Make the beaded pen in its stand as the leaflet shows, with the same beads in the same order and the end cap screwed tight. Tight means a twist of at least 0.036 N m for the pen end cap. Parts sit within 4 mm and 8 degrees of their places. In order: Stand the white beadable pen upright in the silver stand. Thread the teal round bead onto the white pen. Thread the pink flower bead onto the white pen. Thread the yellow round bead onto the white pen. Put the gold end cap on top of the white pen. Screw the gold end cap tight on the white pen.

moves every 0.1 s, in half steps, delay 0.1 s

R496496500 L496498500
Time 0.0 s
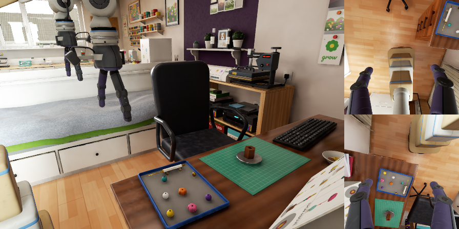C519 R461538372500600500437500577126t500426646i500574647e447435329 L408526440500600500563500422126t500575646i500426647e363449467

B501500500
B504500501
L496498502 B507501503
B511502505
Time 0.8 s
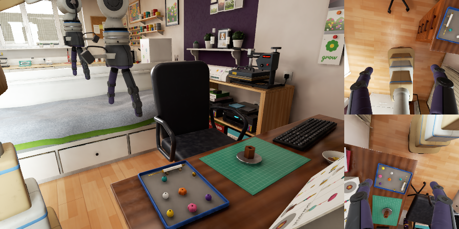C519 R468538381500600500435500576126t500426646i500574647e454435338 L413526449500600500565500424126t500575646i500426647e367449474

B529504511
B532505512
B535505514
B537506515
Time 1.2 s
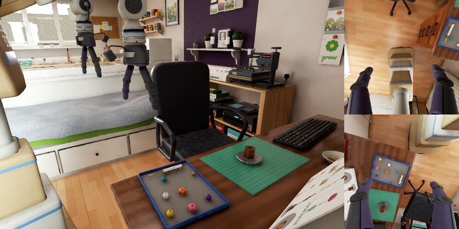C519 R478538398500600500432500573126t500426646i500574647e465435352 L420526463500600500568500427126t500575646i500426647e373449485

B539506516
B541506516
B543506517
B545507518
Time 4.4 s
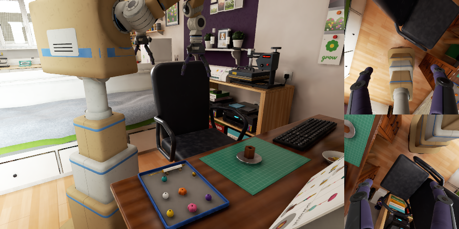C519 R528538515500600500415500552126t500426646i500574647e528435469 L455526562500600500585500448126t500575646i500426647e403449573

hold
hold
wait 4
B500500492
B500500476
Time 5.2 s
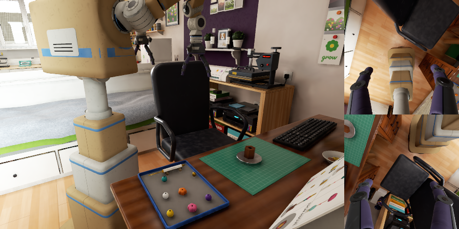C519 R528538515500600500415500552126t500426646i500574647e528435468 L455526562500600500585500447126t500575646i500426647e404449573

B500500459
B500500449
B500500450
B500500461
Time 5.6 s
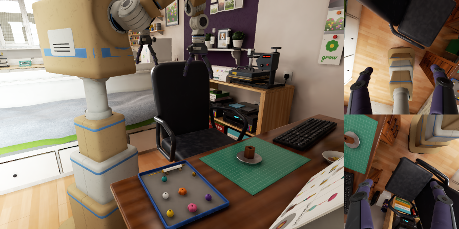C519 R530538498500600500423500564126t500426646i500574647e524435452 L464526554500600500577500436126t500575646i500426647e415449572

B500500478
hold
hold
hold
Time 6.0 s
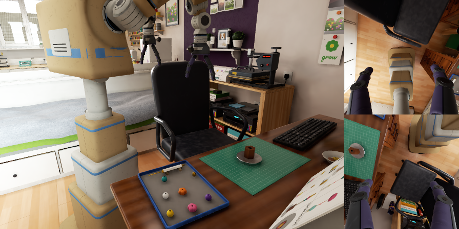C519 R530538493500600500425500567126t500426646i500574647e522435448 L467526552500600500574500433126t500575646i500426647e418449572

hold
R490508483500502500500t500503500i500497500e509516487
R482520466500504500500t500512500i500488500e517530470
R472536445500508500500e519538454
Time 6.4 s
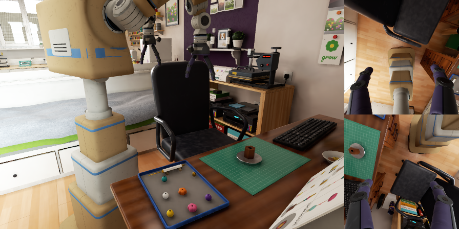C519 R529539491500600500426500567126t500428646i500572647e524438445 L467526552500600500575500433126t500575646i500426647e418449572

R464548428500510500500t500510499i500489499
R459554417500510500500t500507500i500490500
R455558411500510500500t500506500i500489500
R456560409498512498500t500505500i500488500
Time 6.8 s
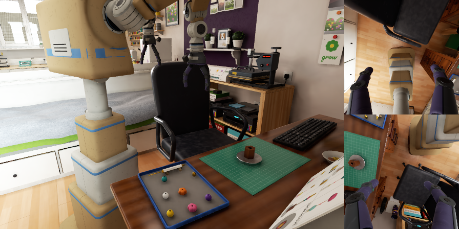C519 R522550476499600500431499572099t500441646i500556647e527447431 L467526552500600500575500433126t500575646i500426647e418449572

R457558411498512498500t500506500i500489499e499558432
R457556411500512500500t500507500i500489494e487568416
R459556413500512500500t500508500i500488489e476576407
R458552421500510500500t500508499i500487485e473550433
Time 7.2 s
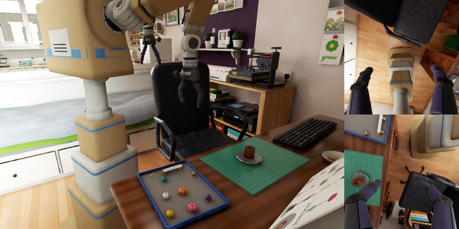C519 R514563457500600501437499578076t500449646i500541643e524462413 L467526552500600500575500433126t500575646i500426647e418449572

R461548429498508500500t500508496i500489489e482504466
R464546428498510500500t500508492i500490494e487484487
R460552419498512500500t500509490i500490499
R459556411500512498500t500512488i500493500
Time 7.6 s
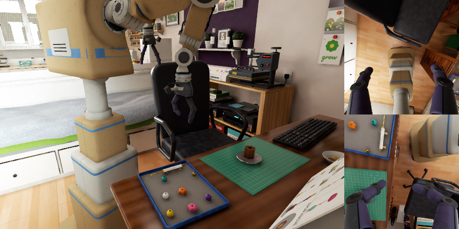C519 R506574442499600500443499582050t500460640i500527631e521462408 L466526552500600500575500433126t500575646i500426647e417449572

R458558407500512500500t500510492i500495500
R458558409500512500500t500507495i500495500
R457558411500512498500t500505499
R459556415500512498500t500505500 L496498502
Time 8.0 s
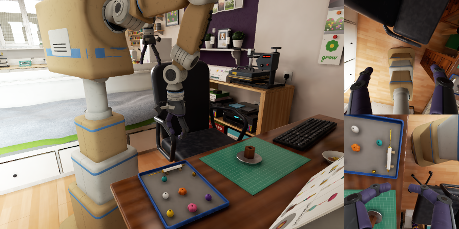C519 R497589420500600500451500587030t500473630i500519631e519468403 L467526552500600500575500433126t500575646i500426647e418449572

R462556423500510498500t500506500
R472554443500508498500t500504499i500498499
R483546470t500504498i500494497
R491530491t500499500i500500499
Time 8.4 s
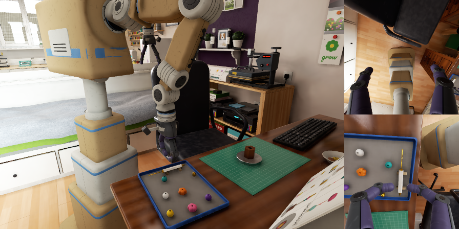C519 R492600408500600500456500590023t500478630i500518630e516480399 L466526552500600500575500433126t500575646i500426647e417449572

R496514500t500502499i500497499
Rt500502501i500503502
hold
R498496500i500503501
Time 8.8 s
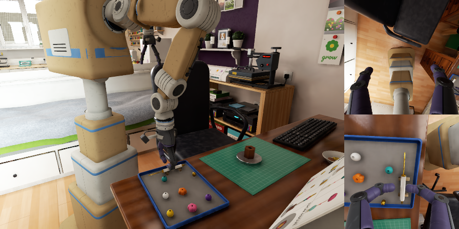C519 R492603408500600500456500590020t500480630i500517630e515482399 L467526552500600500575500433126t500575646i500426647e418449572

hold
hold
R496494500
hold
hold
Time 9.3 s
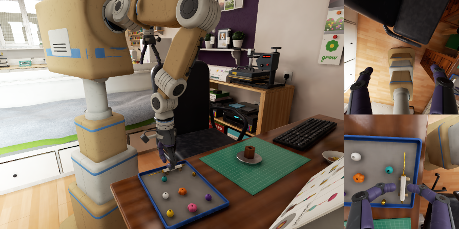C519 R492602408500600500456500590021t500481630i500518631e515481399 L467526552500600500575500433126t500575646i500426647e418449572

R496496498
hold
hold
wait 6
R497512506
